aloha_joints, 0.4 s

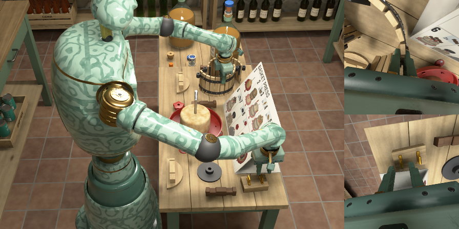R joints 79 35 -91 58 -121 87 92, 581 -312 110, 0 1 -100, -100 6 0, 32. L joints 71 30 -72 71 102 -107 -104, 562 215 142, 0 1 -100, 6 -100 -1, 8. Torso joints 363. Base. Camera 69 -1198 1366, 12 70 -70, 98 -18 -1
[1.239, 0.515, -1.252, 1.242, 1.775, -1.867, -1.814, 0.07, 1.378, 0.615, -1.591, 1.013, -2.118, 1.520, 1.600, 0.29, 0.363, 0.000, 0.000, 0.000]

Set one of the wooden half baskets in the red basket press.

[1.366, 0.385, -1.329, 1.205, 1.884, -1.927, -1.012, 0.00, 1.377, 0.615, -1.590, 1.012, -2.117, 1.519, 1.599, 0.29, 0.363, 0.000, 0.000, 0.000]
